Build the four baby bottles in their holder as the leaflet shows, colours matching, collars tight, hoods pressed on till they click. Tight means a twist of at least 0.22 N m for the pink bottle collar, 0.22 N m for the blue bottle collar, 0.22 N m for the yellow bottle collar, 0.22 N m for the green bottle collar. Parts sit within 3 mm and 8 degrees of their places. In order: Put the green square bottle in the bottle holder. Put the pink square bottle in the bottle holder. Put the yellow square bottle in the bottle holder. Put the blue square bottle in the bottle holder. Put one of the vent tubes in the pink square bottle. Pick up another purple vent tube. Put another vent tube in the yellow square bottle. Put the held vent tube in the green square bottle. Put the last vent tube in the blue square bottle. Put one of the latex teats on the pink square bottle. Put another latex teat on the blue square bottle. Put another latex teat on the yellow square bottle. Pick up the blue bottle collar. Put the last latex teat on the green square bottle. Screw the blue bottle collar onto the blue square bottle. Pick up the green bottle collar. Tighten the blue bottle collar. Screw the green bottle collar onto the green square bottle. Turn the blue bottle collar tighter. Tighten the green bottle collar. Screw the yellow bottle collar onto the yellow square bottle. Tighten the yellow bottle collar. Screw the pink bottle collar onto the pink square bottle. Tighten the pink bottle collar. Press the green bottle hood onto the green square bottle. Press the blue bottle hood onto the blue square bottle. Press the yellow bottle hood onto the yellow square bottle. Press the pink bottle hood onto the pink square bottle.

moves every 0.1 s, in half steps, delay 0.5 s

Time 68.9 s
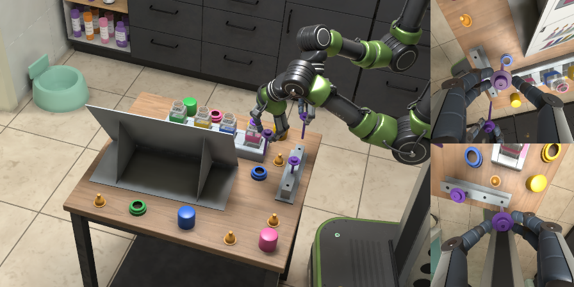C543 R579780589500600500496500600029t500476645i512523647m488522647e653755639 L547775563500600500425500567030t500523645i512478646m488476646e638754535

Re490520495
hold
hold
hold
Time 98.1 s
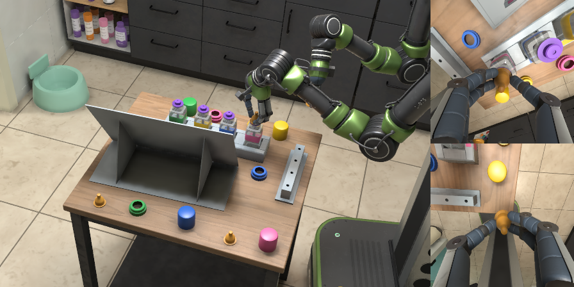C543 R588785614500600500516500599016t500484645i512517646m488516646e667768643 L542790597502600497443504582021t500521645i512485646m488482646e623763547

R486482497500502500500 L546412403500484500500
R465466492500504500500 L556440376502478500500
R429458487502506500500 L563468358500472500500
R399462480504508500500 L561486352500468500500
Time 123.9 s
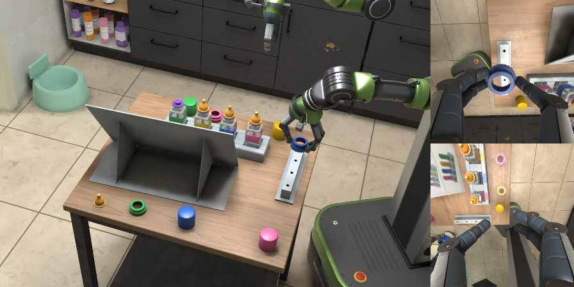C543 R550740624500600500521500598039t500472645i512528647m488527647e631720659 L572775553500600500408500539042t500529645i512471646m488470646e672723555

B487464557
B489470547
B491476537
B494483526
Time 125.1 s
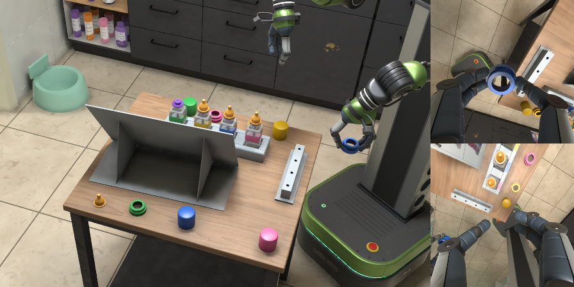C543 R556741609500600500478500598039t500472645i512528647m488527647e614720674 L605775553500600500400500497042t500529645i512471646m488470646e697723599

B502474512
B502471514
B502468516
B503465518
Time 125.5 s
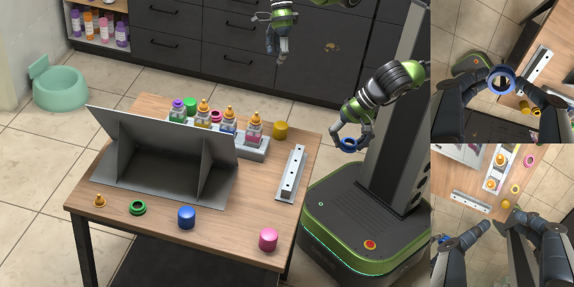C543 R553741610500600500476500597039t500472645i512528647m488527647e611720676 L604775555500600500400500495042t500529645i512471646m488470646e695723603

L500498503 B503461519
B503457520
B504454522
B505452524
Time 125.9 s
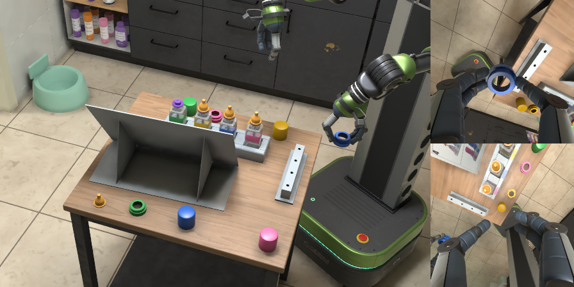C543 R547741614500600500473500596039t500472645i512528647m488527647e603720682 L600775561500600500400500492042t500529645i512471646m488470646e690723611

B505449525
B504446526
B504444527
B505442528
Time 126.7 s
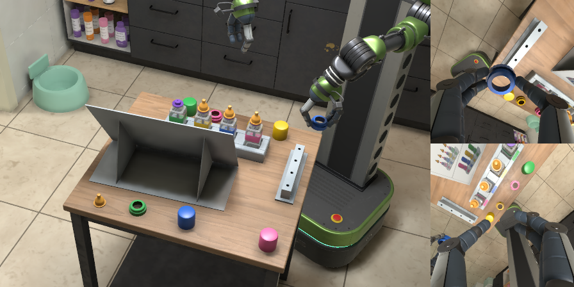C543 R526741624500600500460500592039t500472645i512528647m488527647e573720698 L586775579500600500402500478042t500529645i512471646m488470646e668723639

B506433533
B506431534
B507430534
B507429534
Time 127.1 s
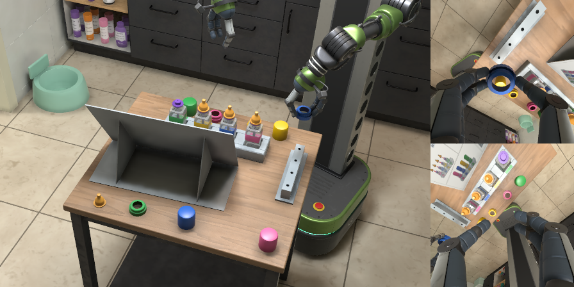C543 R512740629500600500452500588039t500472645i512528647m488527647e552720707 L575775589500600500405500470042t500529645i512471646m488470646e652723657

B507429534
B507428535
B507427536
B507427536
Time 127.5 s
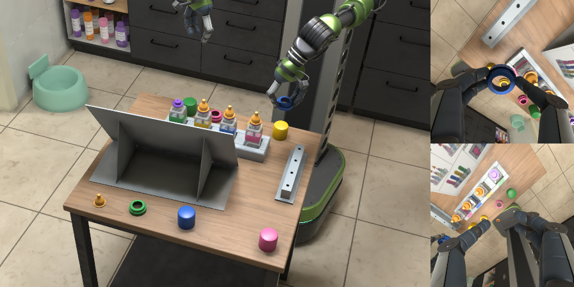C543 R495740633500600500443500582039t500472645i512528647m488527647e528720715 L562775600500600500408500460042t500529645i512471646m488470646e632723675

B507428535
B507428535
B506429535
B506429534
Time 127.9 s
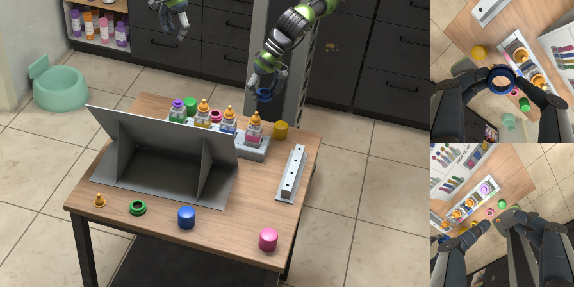C543 R476741636500600500435500576039t500472645i512528647m488527647e501720720 L546775609500600500413500451042t500529645i512471646m488470646e608723691

B507430534
B507431534
B506432533
B506434532
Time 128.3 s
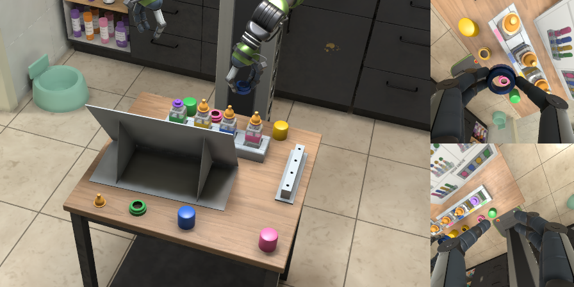C543 R458741636500600500427500569039t500472645i512528647m488527647e473720723 L530775618500600500419500442042t500529645i512471646m488470646e583723705

B506436532
B506437531
B505439530
B505441528
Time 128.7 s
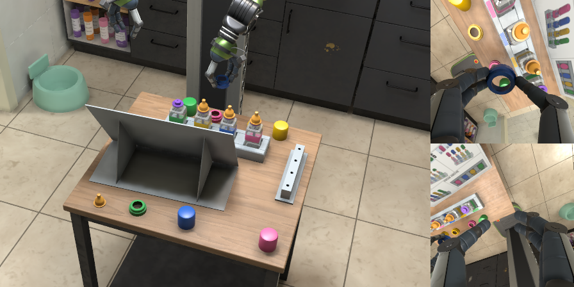C543 R440741635500600500421500561039t500472645i512528647m488527647e446720722 L514775624500600500425500434042t500529645i512471646m488470646e558723717

B505443527
B505446526
B505449525
B504451524
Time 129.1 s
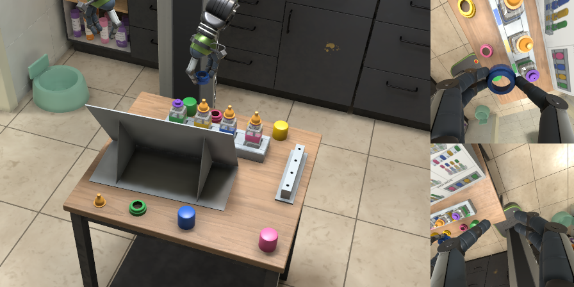C543 R424741632500600500415500553039t500472645i512528647m488527647e422720720 L498775628500600500432500427042t500529645i512471646m488470646e533723725

B504454523
B503457521
B503460519
Lt500477493i500521494 B503463518
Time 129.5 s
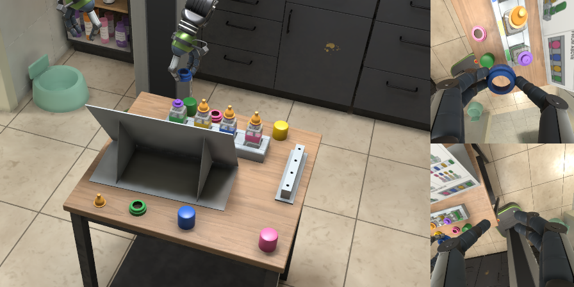C543 R410741628500600500411500546039t500472645i512528647m488527647e400720716 L484775630500600500438500422042t500529645i512471646m488470646e511723730

B503467516
B502470515
B502474513
B502477511
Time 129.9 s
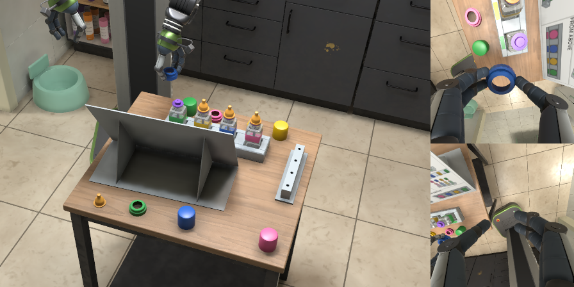C543 R399741624500600500408500540039t500472645i512528647m488527647e383720711 L473775631500600500443500418042t500529645i512471646m488470646e492723732

B501481509
B501484508
B501488506
B501492504
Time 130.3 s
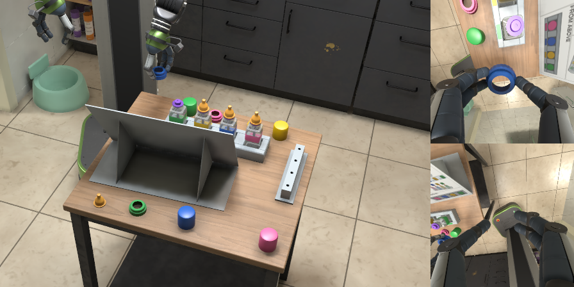C543 R391741621500600500407500536039t500472645i512528647m488527647e371720706 L465775632500600500447500415042t500529645i512471646m488470646e479723733

B500496502
hold
hold
hold
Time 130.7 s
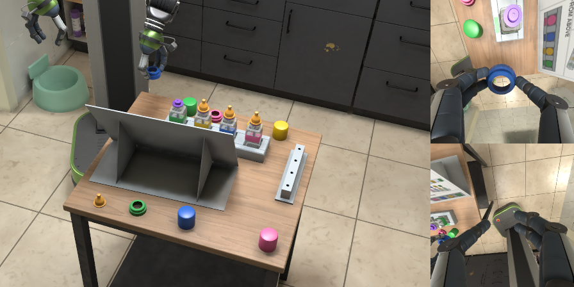C543 R387741619500600500406500533039t500472645i512528647m488527647e363720704 L461775632500600500449500414042t500529645i512471646m488470646e471723734

hold
hold
hold
B500499502
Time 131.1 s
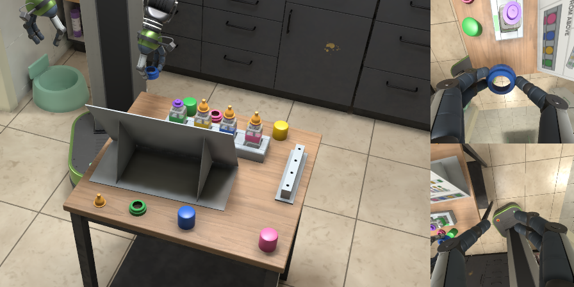C543 R386741619500600500405500533039t500472645i512528647m488527647e362720703 L460775632500600500450500413042t500529645i512471646m488470646e469723734

B501496508
B503492516
B505487525
B507482533
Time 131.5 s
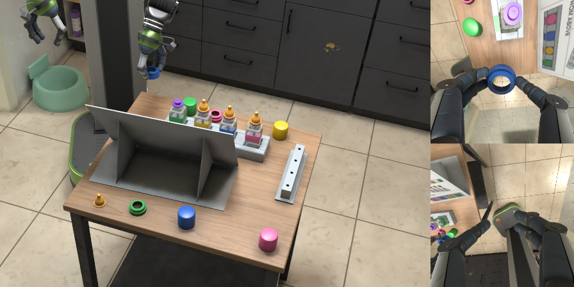C543 R387741619500600500405500533039t500472645i512528647m488527647e362720703 L460775632500600500450500413042t500529645i512471646m488470646e469723734

B509478542
B511475549
B512472556
B513469562
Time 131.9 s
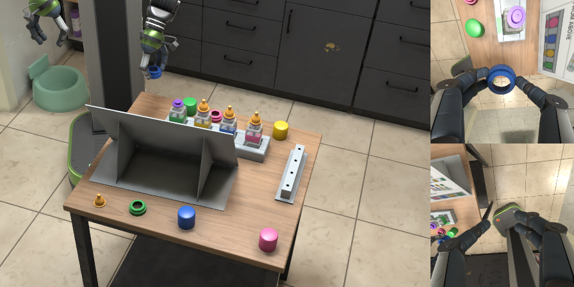C543 R389740617500600500404500529039t500472645i512528647m488527647e361720701 L462775633500600500453500412042t500529645i512471646m488470646e468723735

B514466568
B516463572
B517461576
B518460580
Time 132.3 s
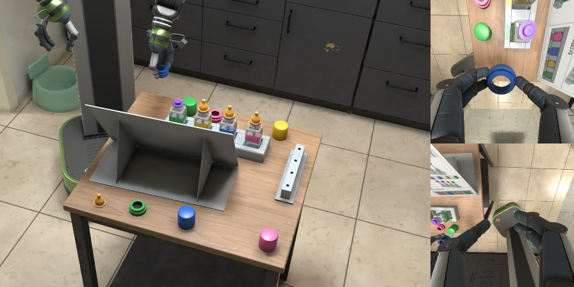C543 R398741610500600500401500517039t500472645i512528647m488527647e360720690 L468775635500600500465500406042t500529645i512471646m488470646e461723736

B518459582
B519459583
B519459583
B519459583
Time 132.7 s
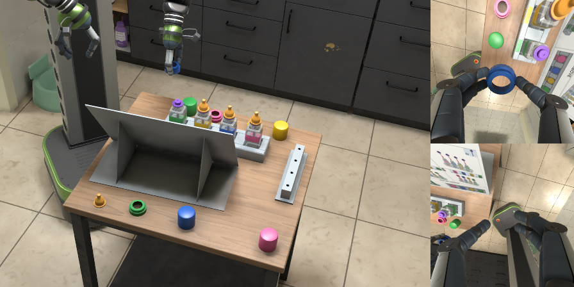C543 R414740602500600500400500496039t500472645i512528647m488527647e360720673 L478775641500600500485500401042t500529645i512471646m488470646e450723738

B518459581
B517460578
B516462575
B516465571
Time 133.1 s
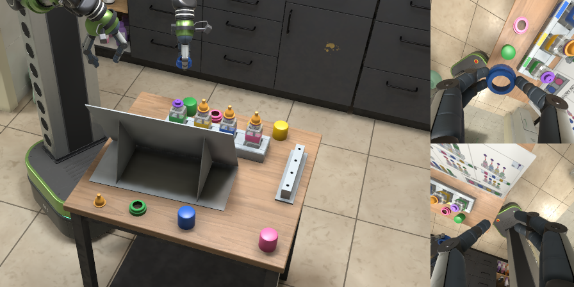C543 R435741596500600500404500472039t500472645i512528647m488527647e365720652 L487775649500600500510500400042t500529645i512471646m488470646e437723738

B515467566
B513470560
B511473554
B509477546
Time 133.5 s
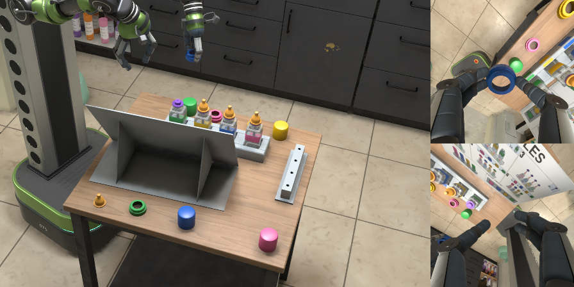C543 R456741595500600500414500450039t500472645i512528647m488527647e374720633 L494775660500600500533500406042t500529645i512471646m488470646e423723734

B508480538
B506484530
B504489523
B502493514
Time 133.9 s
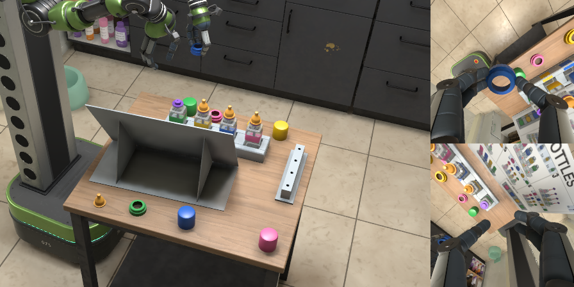C543 R472741599500600500425500434039t500472645i512528647m488527647e386720620 L497775669500600500551500414042t500529645i512471646m488470646e414723728

hold
hold
R494498500t500498500i500501500m500501500
R480498478500508500500
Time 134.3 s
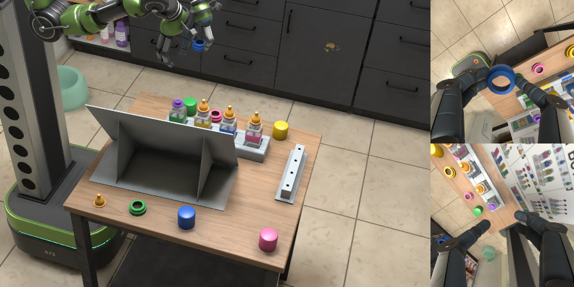C543 R481741602500600500433500426039t500472645i512528647m488527647e393720613 L498775675500600500560500420042t500529645i512471646m488470646e408723724

R460500450500516500500
R436500419500526500500m500501500
R418500397500532500500
R405498386500538500500
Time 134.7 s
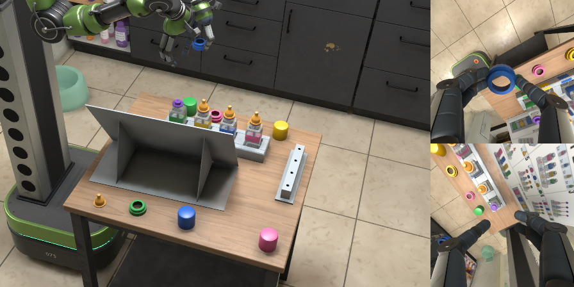C543 R482741603500600500434500425039t500472645i512528647m488527647e395720612 L498775676500600500561500421042t500529645i512471646m488470646e407723723

R401498381498542500500
R401502381498544500500
R403510380498544500500
R406526382498544500500
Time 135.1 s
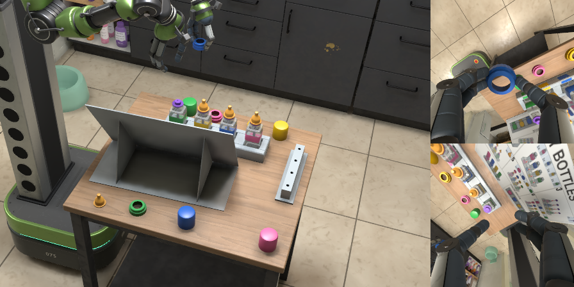C543 R475741594500600500426500432042t500470645i512529647m488528647e391721612 L498775676500600500561500421042t500529645i512471646m488470646e407723723

R407540386499544502500
R413562392499542502500
R419580401499540502500
R428600413498536500500
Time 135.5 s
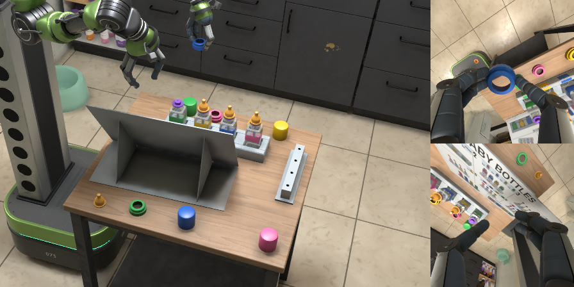C543 R459741573501600501412501452042t500470645i512529647m488529647e382722612 L498775676500600500561500421042t500529645i512471646m488470646e407723723

R438616425498530500500
R450630441498524500500
R459640453496520501500
R468646465496514501500
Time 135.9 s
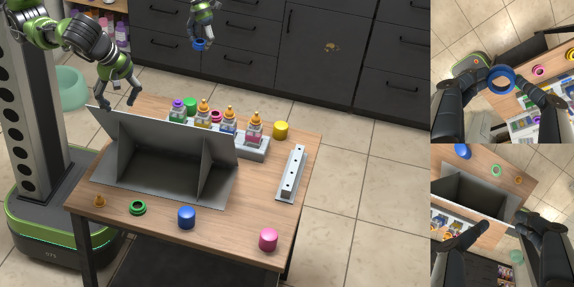C543 R443749553500600501403501476042t500470645i512529647m488529647e377723612 L498775676500600500561500421042t500529645i512471646m488470646e407723723

R477650473498510500500
R483648482498508500500
R489640490
R493616496
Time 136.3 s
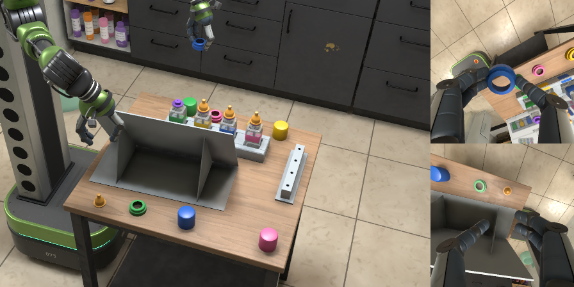C543 R433769540500600501400500494042t500470645i512529647m488529647e374723614 L498775676500600500561500421042t500529645i512471646m488470646e407723723

R496588499
R498552500
R499524502
hold
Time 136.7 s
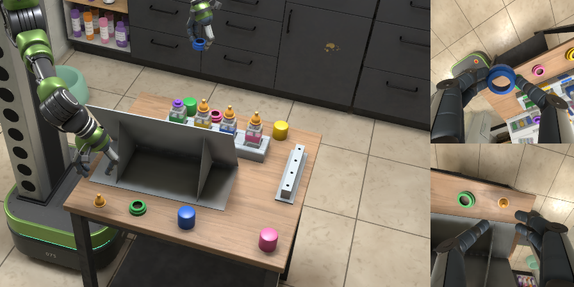C543 R429794536500600501400500501042t500470645i512529647m488529647e375723612 L498775676500600500561500421042t500529645i512471646m488470646e407723723

hold
hold
hold
hold
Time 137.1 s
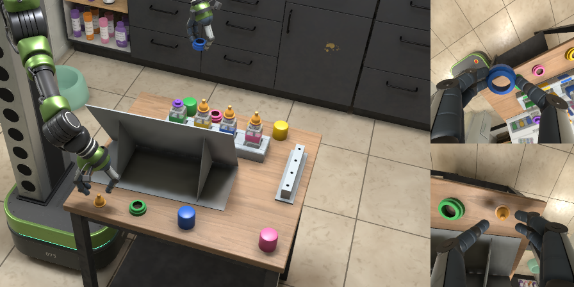C543 R429809535500600500400500501042t500470645i512529647m488529647e377722608 L498775676500600500561500421042t500529645i512471646m488470646e407723723

R500498500
R502498500
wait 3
R498502509
R497506513
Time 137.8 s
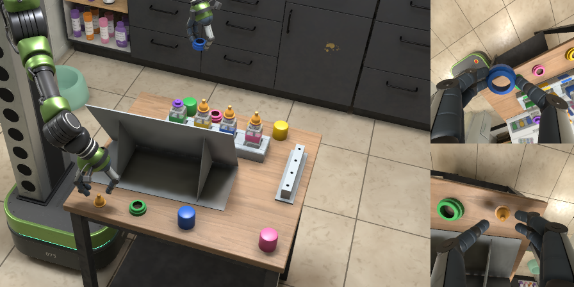C543 R429810535500600500400500501042t500470645i512529647m488529647e377722608 L498775676500600500561500421042t500529645i512471646m488470646e407723723

R497522513
R498534507
R499546504
R499546502
R498538500 Lt500478494i500521493
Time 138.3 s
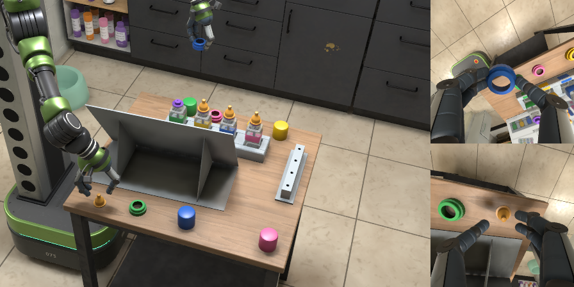C543 R429810535500600500400500501042t500470645i512529647m488529647e377722608 L498775676500600500561500421042t500529645i512471646m488470646e407723723

R498526500
R498514500
R499506502
hold
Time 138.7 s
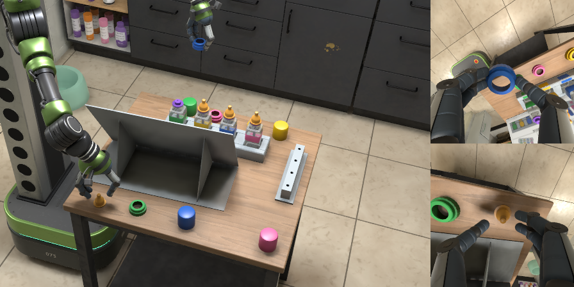C543 R429815537500600500400500501042t500470645i512529647m488529647e377722607 L498775676500600500561500421042t500529645i512471646m488470646e407723723

hold
hold
Rt500504500i500495500m500495500
hold
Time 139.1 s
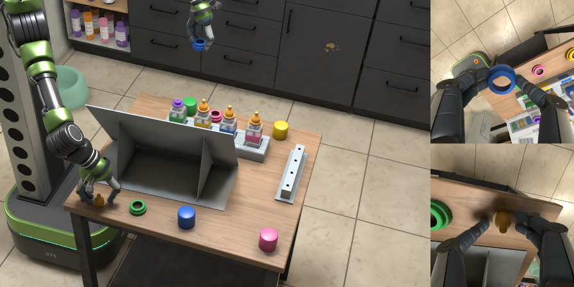C543 R429821537500600500400500501042t500470645i512529647m488529647e379722604 L498775676500600500561500421042t500530645i512472646m488471646e407723723

Rt500504500i500495500m500495500
Rt500504500i500495500m500495500
Rt500504500i500495500m500495500
Rt500504500i500495500m500495500
Rt500504500i500495500m500495500
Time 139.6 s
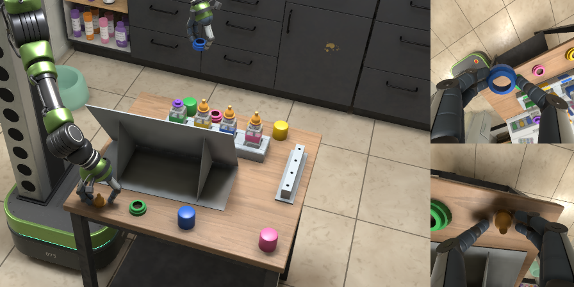C543 R429821537500600500400500501040t500470645i512528647m488528647e379722604 L498775676500600500561500421042t500530645i512472646m488471646e407723723

Rt500504500i500495500m500495500
Rt500504500i500495500m500495500
Rt500499500i500499500m500499500
Rt500503499i500497499m500498499
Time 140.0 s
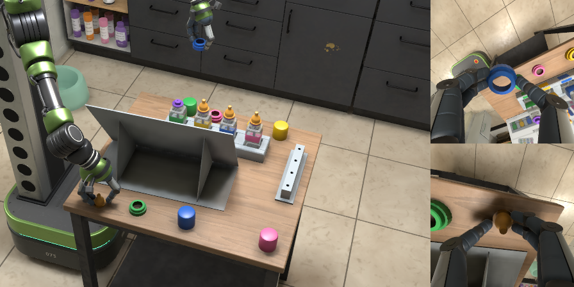C543 R429821537500600500400500501029t500476645i512521647m488522647e379722604 L498775676500600500561500421042t500530645i512472646m488471646e407723723

Rt500506498i500495498m500495498
Rt500509497i500494497m500494497
Rm500494498
R498482500i500493498m500493498
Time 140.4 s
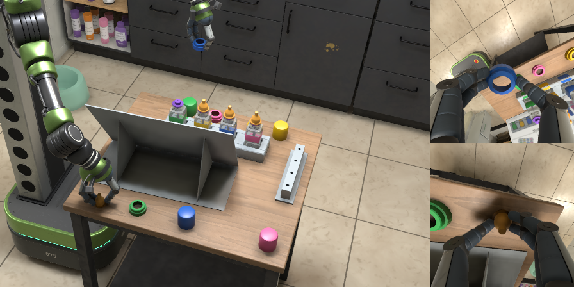C543 R429821537500600500400500501022t500479645i512518647m488517647e379722604 L498775676500600500561500421042t500530645i512472646m488471646e407723723

R498452500
R499414502
R501380504
R503358505
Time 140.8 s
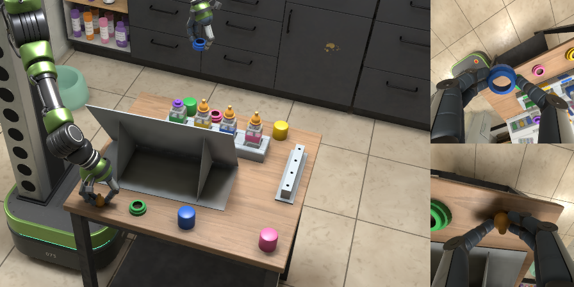C543 R429821537500600500400500501020t500480645i512517647m488516646e379722604 L498775676500600500561500421042t500530645i512472646m488471646e407723723

R506346507
R509344510500498502500
R512344514500496502500 Lt500476492
R519346518501494504500
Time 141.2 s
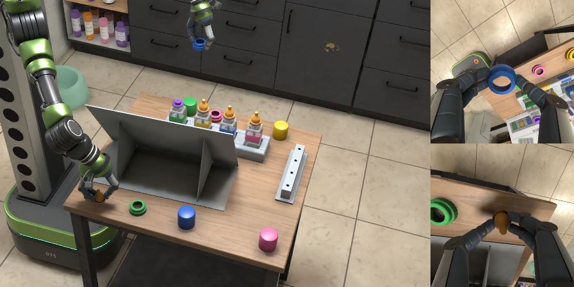C543 R429814536500600500400500501018t500481644i512516646m488516646e377722607 L498775676500600500561500421042t500530645i512472646m488471646e407723723

R524348523500492502500
R535352530500488502500
R547358540502482501500
R567376553503476503500
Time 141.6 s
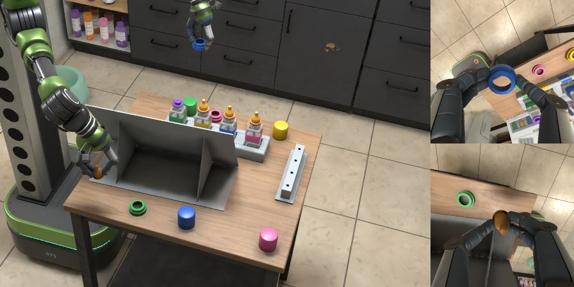C543 R430789537500600499400500501017t500481644i512516646m488515646e374723614 L498775676500600500561500421042t500530645i512472646m488471646e407723723

R587404566501470504500
R604438583500464502500
R611466595500460502500
R610486608502460501500
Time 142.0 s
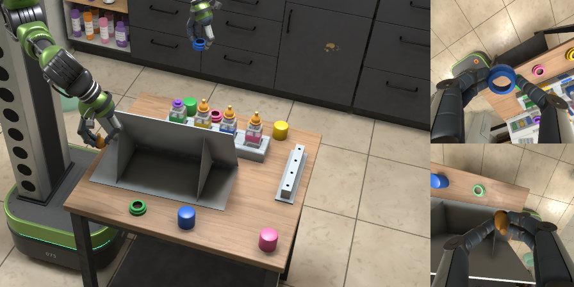C543 R434763541499600499400499496017t500481644i512516646m488515646e374723614 L498775676500600500561500421042t500530645i512472646m488471646e407723723

R602494618502460501500
R590498628500458500500
R578500635500458500500
R565502642500458500500
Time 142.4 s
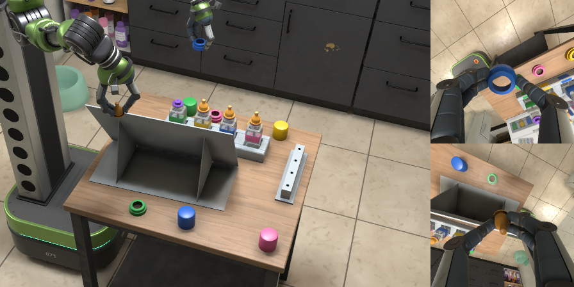C543 R448745551497600498402497480017t500481644i512516646m488515646e380722609 L498775676500600500561500421042t500530645i512472646m488471646e407723723

R554502647502460500500
R544514648502460500500
R537536643500462500500
R531568628500466500500
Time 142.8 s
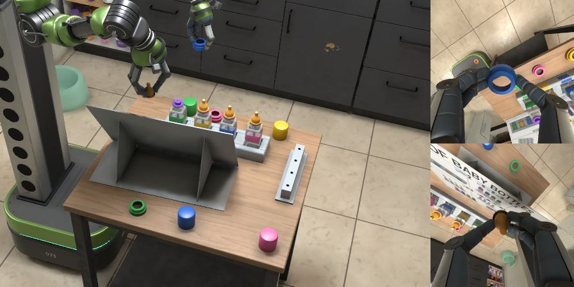C543 R466743570496600498410495457017t500481644i512515646m488515646e387721608 L498775676500600500561500421042t500530645i512472646m488471646e407723723

R523600606500472500500
R516622578502480500500
R509634551502488500500
R504628530502492500500
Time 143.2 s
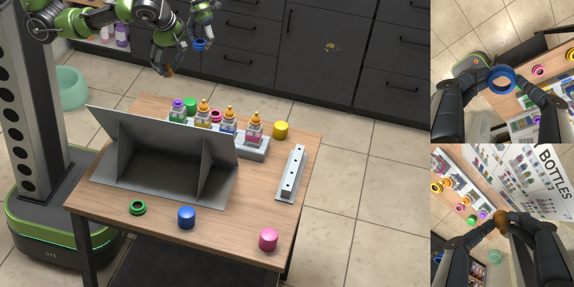C543 R477744594496600496423494437017t500481644i512515646m488515646e390721612 L498775676500600500561500421042t500530645i512472646m488471646e407723723

R500608515
R500576506
R498540500500500498500
hold
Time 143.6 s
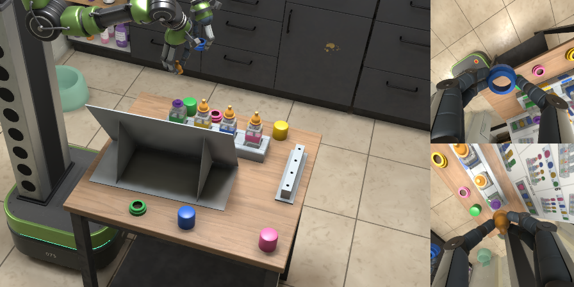C543 R482759614496600495435493424017t500481644i512515646m488515646e389721616 L498775676500600500561500421042t500530645i512472646m488471646e407723723

hold
hold
R498500500
R498502500
